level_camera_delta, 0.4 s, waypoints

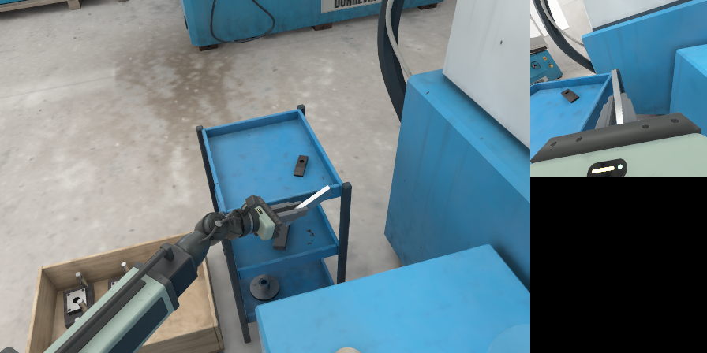R 24 853 812, 82 31 49, 51 2 -86, 14. Camera 1516, -5 67 74, 100 8 0

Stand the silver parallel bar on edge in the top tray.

R499454500500500501486
